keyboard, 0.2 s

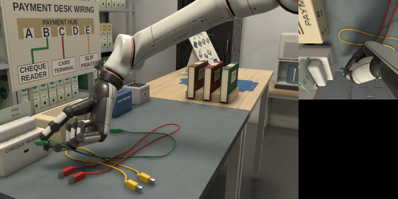R -243 276 651, -85 23 -47, 27 96 -2, 0, tips 23 62 175, 23 89 178, 9 64 89, -14 61 79, -31 59 72. Base. Camera 1223, 0 27 96, 100 0 0

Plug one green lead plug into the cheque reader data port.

> a12 f18 w2 k3 e1
